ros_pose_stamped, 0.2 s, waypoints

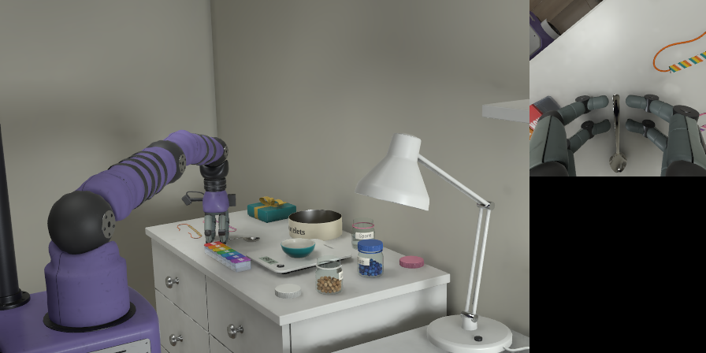R 545 505 818, 0 0 -100, 51 86 0, 21, tips 19 -19 131, 18 18 131, -18 18 131, -18 -18 131. Camera -263 -1309 1426, 46 86 -21, 88 -47 -4
pose: {position: {x: 0.5454, y: 0.5051, z: 0.8184}, orientation: {x: -0.266, y: -0.964, z: -0.001, w: 0.002}}
gripper: {position: 0.0205}
thumb: {thumb_x: 0.0186, thumb_y: -0.0185, thumb_z: 0.1308}
index: {index_x: 0.0184, index_y: 0.0180, index_z: 0.1306}
middle: {middle_x: -0.0184, middle_y: 0.0178, middle_z: 0.1306}
ring: {ring_x: -0.0184, ring_y: -0.0179, ring_z: 0.1306}

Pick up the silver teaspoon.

pose: {position: {x: 0.5463, y: 0.5049, z: 0.8152}, orientation: {x: -0.269, y: -0.963, z: -0.001, w: 0.002}}
gripper: {position: 0.0206}
thumb: {thumb_x: 0.0186, thumb_y: -0.0194, thumb_z: 0.1301}
index: {index_x: 0.0184, index_y: 0.0183, index_z: 0.1299}
middle: {middle_x: -0.0184, middle_y: 0.0181, middle_z: 0.1307}
ring: {ring_x: -0.0184, ring_y: -0.0182, ring_z: 0.1299}
